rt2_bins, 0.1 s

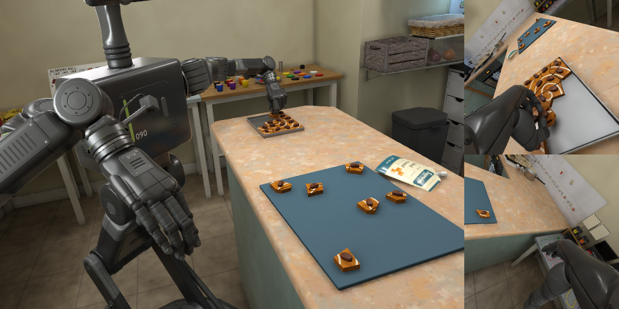R 399 -267 1133, 0 0 -100, 100 0 0, 96, tips 15 -12 123, 21 106 124, 4 106 125, -13 107 122, -28 104 102. L -19 739 944, 0 0 -100, -84 55 0, 3, tips 18 -33 107, 19 -57 109, 6 -45 62, -10 -42 56, -22 -42 51. Base. Camera 781 -538 1458, -58 69 -42, 79 60 -10

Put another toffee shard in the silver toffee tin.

0 128 128 128 128 128 128 0 128 128 128 128 128 128 128 128 128 128 128 128 128 128 128 128 128 125 128 128 128 255 128 128 128 128 128 128 128 128 128 128 128 128 128 128 128 128 128 128
